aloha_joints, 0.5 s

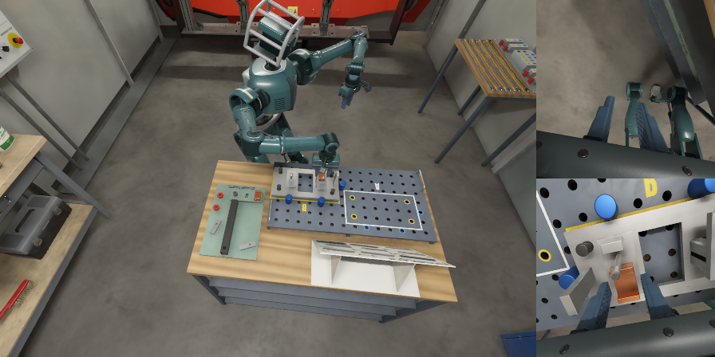R joints 109 39 -109 93 -75 83 105, 495 -189 962, 0 0 -100, -81 -59 0, 40. L joints 119 58 -99 125 -69 94 59, 349 214 1028, 0 0 -100, -14 -99 0, 30. Torso joints 348. Base. Camera 792 -849 1915, -40 41 -82, 74 67 -3
[2.074, 1.006, -1.733, 2.173, -1.205, 1.640, 1.021, 0.27, 1.906, 0.675, -1.896, 1.623, -1.318, 1.450, 1.830, 0.37, 0.348, 0.000, 0.000, 0.000]

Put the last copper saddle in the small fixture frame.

[2.074, 1.006, -1.733, 2.173, -1.205, 1.640, 1.021, 0.27, 2.070, 0.911, -1.841, 1.792, -1.252, 1.633, 1.790, 0.37, 0.348, 0.000, 0.000, 0.000]
